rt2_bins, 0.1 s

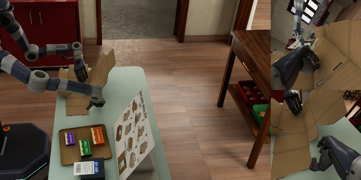R 580 -225 765, -40 10 -91, 57 80 -16, 26, tips 17 18 106, 16 76 107, 6 43 74, -10 40 66, -22 39 59. L 521 57 761, 26 -44 -86, 14 90 -42, 4, tips 14 -39 124, 21 -57 125, 4 -57 125, -12 -58 122, -27 -60 109. Base. Camera 598 -1757 2054, 12 79 -60, 99 -13 4

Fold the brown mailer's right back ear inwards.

0 129 137 125 128 129 128 187 128 128 128 128 128 128 128 128 128 128 128 128 128 128 128 128 128 128 128 128 128 190 127 129 128 128 128 128 128 128 128 128 128 128 128 128 128 128 128 128
